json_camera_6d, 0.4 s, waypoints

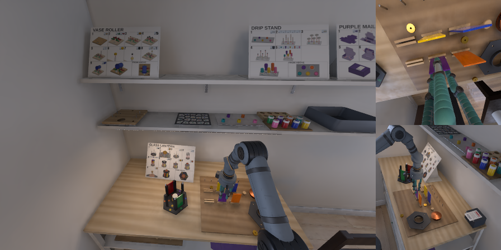R 240 475 845, -1 88 47, 89 -20 41, 32. Base. Camera 918, 0 -88 -47
{"arm": {"position": [0.240, 0.475, 0.845], "rotation": [-0.455, -0.419, 0.786, 0.891, -0.205, 0.406], "gripper": 0.032}, "base": [0.000, 0.000, 0.000]}

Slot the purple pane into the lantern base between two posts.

{"arm": {"position": [0.240, 0.475, 0.845], "rotation": [-0.455, -0.419, 0.786, 0.890, -0.205, 0.406], "gripper": 0.000}, "base": [0.000, 0.000, 0.000]}
